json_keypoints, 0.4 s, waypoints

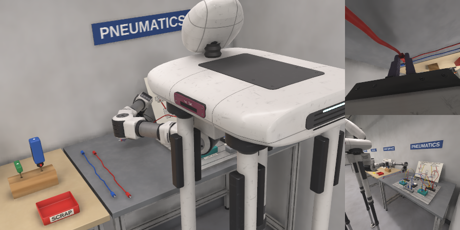R 877 39 67, 17 54 -82, -96 29 -1, 14. Base. Camera -717 676 892, 79 -47 -39, -53 -85 -6
{"arm": {"points": [856.5, -26.5, 165.9, 893.4, 33.9, 67.4, 860.4, 43.7, 67.1]}, "base": [0.0, 0.0, 0.000]}

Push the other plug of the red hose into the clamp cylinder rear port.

{"arm": {"points": [853.0, -47.7, 241.3, 866.2, -34.9, 122.3, 846.2, -30.9, 122.3]}}
